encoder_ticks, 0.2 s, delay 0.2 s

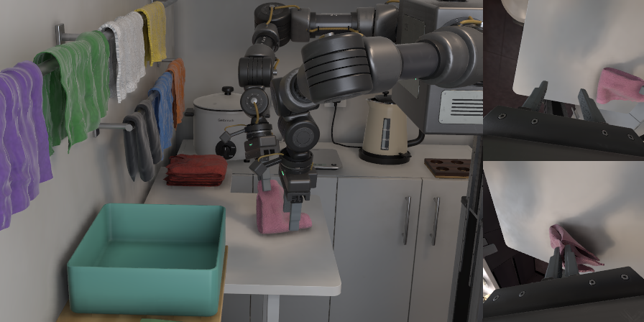R joints 91 10 -114 97 -46 8 -24, 463 10 101, -14 35 -93, 33 -87 -38, 7. L joints 94 43 -115 126 -58 -10 -3, 411 225 112, 2 -21 -98, 14 -97 21, 60. Torso joints 842. Base. Camera 497 1540 645, 2 -95 -30, -100 -2 1
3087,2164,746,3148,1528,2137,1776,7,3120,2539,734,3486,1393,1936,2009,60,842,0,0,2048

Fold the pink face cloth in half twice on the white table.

3104,2078,766,3138,1483,2119,1852,6,3120,2540,734,3486,1394,1936,2009,60,842,0,0,2048
